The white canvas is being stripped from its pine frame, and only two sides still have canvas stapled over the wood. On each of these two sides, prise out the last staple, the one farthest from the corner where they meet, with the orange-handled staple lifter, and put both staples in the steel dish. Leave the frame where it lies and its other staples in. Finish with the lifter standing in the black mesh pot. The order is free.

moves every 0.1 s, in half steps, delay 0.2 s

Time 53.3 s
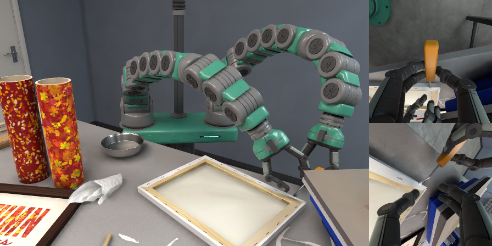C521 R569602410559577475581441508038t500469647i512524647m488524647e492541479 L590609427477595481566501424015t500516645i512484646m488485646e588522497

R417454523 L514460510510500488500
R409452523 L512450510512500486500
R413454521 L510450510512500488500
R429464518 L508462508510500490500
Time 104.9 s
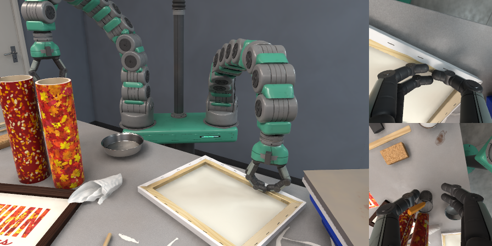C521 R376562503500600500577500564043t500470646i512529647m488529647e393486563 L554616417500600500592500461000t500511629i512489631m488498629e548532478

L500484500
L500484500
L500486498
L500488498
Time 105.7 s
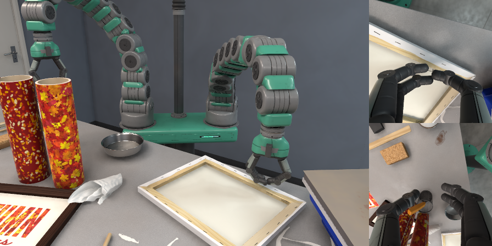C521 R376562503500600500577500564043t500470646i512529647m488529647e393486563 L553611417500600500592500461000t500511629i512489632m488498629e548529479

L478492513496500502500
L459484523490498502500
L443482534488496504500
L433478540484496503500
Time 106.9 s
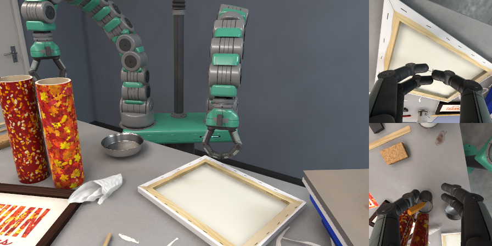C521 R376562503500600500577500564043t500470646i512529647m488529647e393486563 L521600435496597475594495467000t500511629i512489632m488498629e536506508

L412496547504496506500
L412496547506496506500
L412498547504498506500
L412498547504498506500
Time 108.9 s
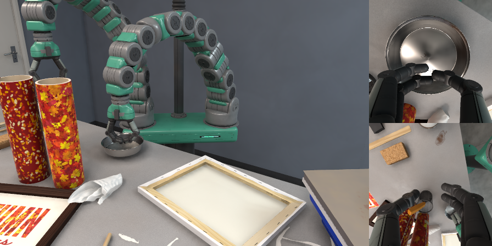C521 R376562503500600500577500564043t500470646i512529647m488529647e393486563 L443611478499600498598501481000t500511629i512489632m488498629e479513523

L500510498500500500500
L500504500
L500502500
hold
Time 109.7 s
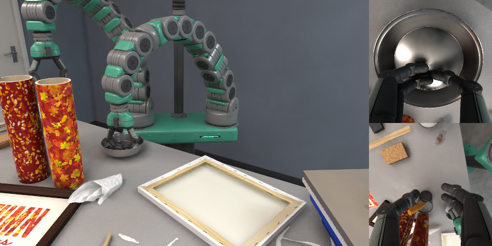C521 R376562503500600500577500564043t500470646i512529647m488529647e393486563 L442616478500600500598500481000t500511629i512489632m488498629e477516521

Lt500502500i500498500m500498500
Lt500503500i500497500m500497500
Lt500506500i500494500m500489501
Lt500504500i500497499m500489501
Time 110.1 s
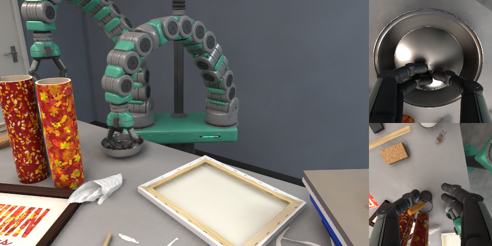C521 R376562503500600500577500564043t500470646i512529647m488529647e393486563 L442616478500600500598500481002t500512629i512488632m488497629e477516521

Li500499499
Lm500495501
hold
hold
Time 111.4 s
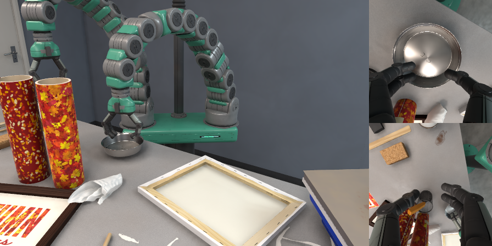C521 R376562503500600500577500564043t500470646i512529647m488529647e393486563 L444602479498600498598501481059t500537637i512461641m488461640e481509525

L575446541486500510500t500518502i500483502m500480502
L579448543484500509500t500518500i500484501m500484501
L581448545484500509500t500517500i500487501m500487501
L579448543484500509500t500512500i500489500m500489500
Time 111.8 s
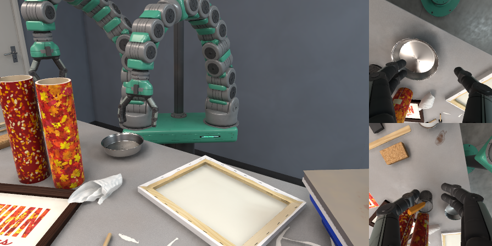C521 R376562503500600500577500564043t500470646i512529647m488529647e393486563 L459590487491599488598506480102t500560646i512441647m488440647e495496540

L575450541486500510500t500506499i500492499m500492499
L571456536488500508500i500495499
L553468528490500506500
L533476517492500504500m500499500
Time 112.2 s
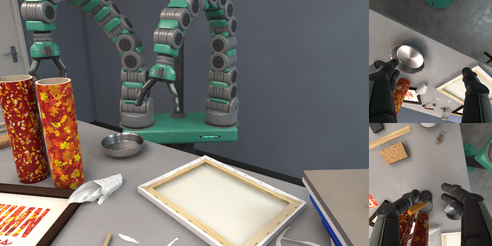C521 R376562503500600500577500564043t500470646i512529647m488529647e393486563 L475579496483596476597512479126t500574646i512428647m488427647e515486559

L516490509
hold
L500500500
hold
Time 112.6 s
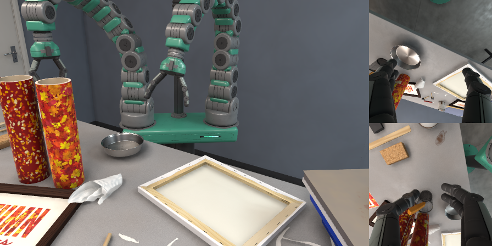C521 R376562503500600500577500564043t500470646i512529647m488529647e393486563 L481575499481594471597513478126t500575645i512426646m488426646e525484568

hold
hold
hold
hold
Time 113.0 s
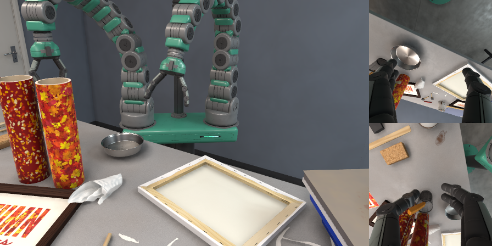C521 R376562503500600500577500564043t500470646i512529647m488529647e393486563 L481575499481594471597513479126t500575645i512426646m488426646e525484568

hold
hold
hold
hold
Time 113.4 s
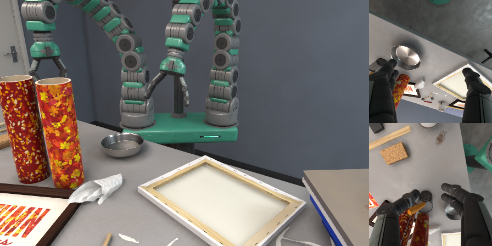C521 R376562503500600500577500564043t500470646i512529647m488529647e393486563 L481575499481594471597513479126t500575645i512426646m488426647e525484568

done
